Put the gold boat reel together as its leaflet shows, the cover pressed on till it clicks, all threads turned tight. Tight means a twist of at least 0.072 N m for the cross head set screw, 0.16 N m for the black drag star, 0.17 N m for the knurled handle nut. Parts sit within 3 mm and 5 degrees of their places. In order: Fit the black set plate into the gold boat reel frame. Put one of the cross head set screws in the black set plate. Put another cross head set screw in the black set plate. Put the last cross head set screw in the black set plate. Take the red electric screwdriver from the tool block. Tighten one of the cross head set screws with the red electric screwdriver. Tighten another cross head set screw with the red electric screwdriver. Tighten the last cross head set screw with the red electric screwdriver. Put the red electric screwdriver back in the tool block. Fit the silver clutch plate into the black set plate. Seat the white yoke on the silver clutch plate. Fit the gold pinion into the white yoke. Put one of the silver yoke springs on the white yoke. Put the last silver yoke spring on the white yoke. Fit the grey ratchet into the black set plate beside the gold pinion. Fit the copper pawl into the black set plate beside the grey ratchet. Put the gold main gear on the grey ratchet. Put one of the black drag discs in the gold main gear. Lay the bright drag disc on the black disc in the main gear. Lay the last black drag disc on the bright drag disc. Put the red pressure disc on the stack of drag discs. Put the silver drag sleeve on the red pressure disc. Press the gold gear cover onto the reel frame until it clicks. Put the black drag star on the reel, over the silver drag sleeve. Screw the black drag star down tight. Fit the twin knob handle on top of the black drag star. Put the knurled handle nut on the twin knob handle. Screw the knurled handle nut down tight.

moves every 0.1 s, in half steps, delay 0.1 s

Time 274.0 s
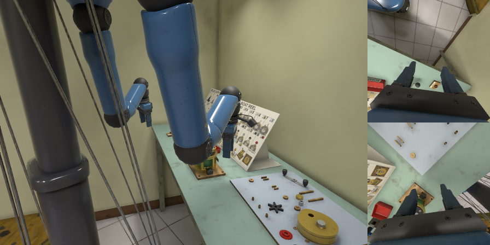C517 R543596445500600500461500408058e504557378 L441593550502599514440490579064e429557465

R536524407500522500500
R536524407500524500500
R536524407498524499500
R538524408498522499500
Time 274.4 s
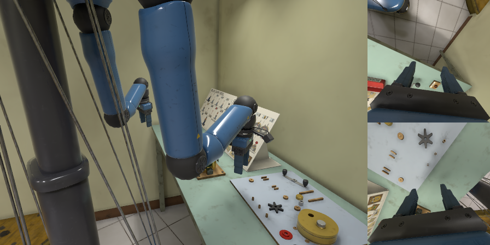C517 R550601427500600501446500416058e500558369 L441593550502599514440490579064e429557465

R538524408498522499500
R538524408498522499500
R538524408498522499500
R539524407498524499500
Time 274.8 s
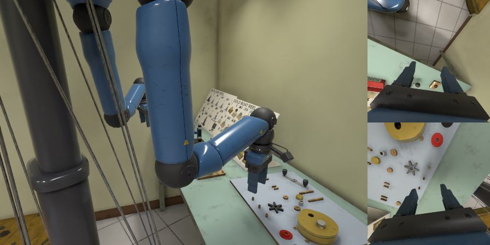C517 R560607404500600501431500428058e493559361 L441593550502599514440490579064e429557465

R539524407498524499500
R538522408498522499500
R536522410498522499500
R533522415498520499500
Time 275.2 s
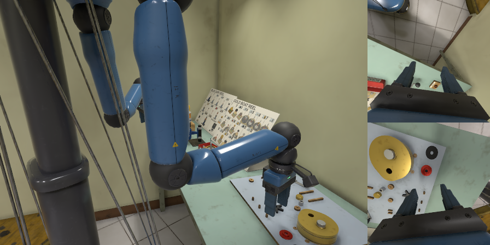C517 R568612383500600501419500441058e492559360 L441593550502599514440490579064e429557465

R532520426498518499500
R526518439498516499500
R520520454498512499500
R513524473
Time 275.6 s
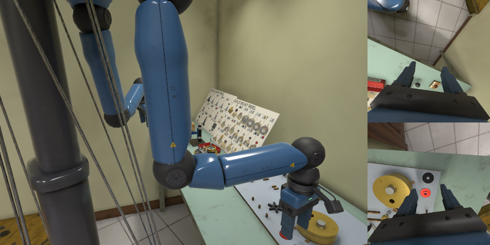C517 R573617369500600500412500452058e494559360 L441593550502599514440490579064e429557465

R507522488
R502512497
hold
R500498500500502500500
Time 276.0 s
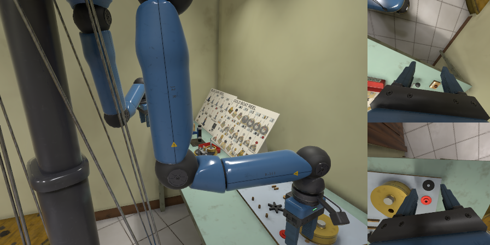C517 R574620368500600500412500452058e495559360 L441593550502599514440490579064e429557465

hold
hold
R500512500500500500486
R500524500
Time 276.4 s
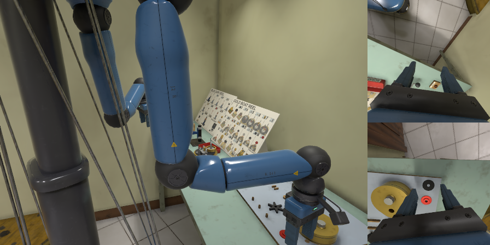C517 R574620368500600500412500453058e495559360 L441593550502599514440490579064e429557465

R500526500
R502526501
R500524500
R500520500
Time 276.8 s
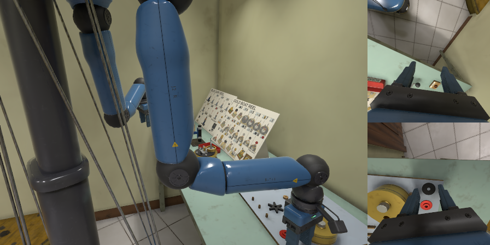C517 R574627368500600500412500453044e495559361 L441593550502599514440490579064e429557465

R500512500
hold
R500502500500500500486
hold
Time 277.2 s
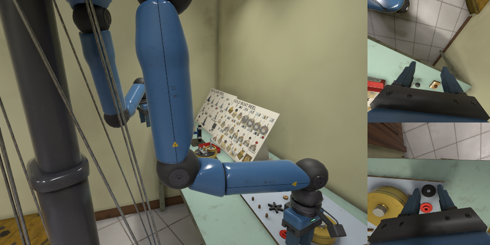C517 R574628368500600500412500453035e496559361 L441593550502599514440490579064e429557465

hold
hold
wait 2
R499482502500498500500
R496462507
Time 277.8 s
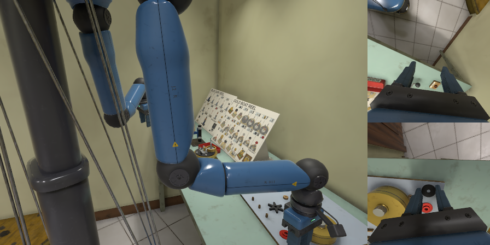C517 R574627368500600500412500452034e495559361 L441593550502599514440490579064e429557465

R489458526500494500500
R481466549500488500500
R471472569500482500500
R466474582502480501500
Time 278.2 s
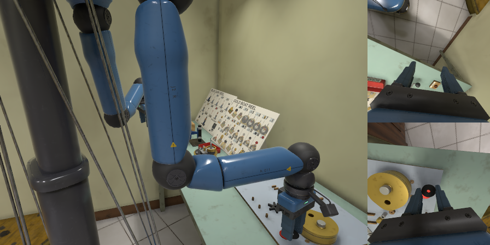C517 R571619376500600500415500447034e493559360 L441593550502599514440490579064e429557465

R465472591502478501500
R463472594502476501500
R463472594502476501500
R462470596502476501500
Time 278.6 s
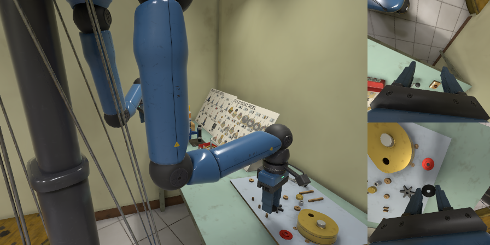C517 R563613396500600500426500433034e491559360 L441593550502599514440490579064e429557465

R462470596502476501500
R462470596502476501500
R461470598502476501500
R461470598501476503500
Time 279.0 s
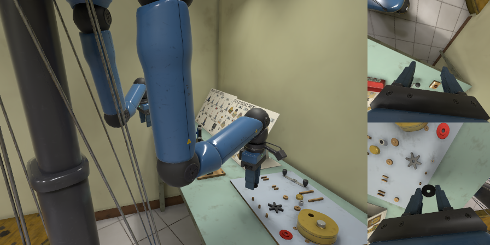C517 R554607417501600500440500420034e495559362 L441593550502599514440490579064e429557465

R462470596501476503500
R462470596502478501500
R464470597502478501500
R464470597500476500500
